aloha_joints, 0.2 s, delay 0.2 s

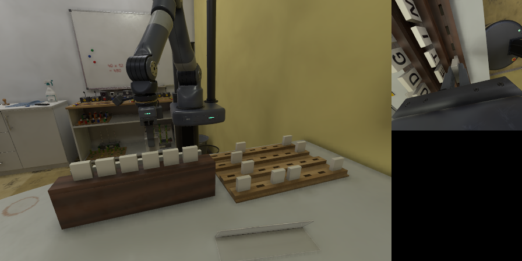R joints 26 45 88 0 47 -121, 475 -198 144, 0 0 -100, -100 -9 0, 12. Torso joints 534. Base. Camera 1018 -149 359, -93 17 -32, 19 98 -3
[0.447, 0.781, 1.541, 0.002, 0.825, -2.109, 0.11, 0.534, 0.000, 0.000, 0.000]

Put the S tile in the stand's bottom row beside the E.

[0.502, 0.850, 1.457, -0.002, 0.835, -2.161, 0.00, 0.534, 0.000, 0.000, 0.000]
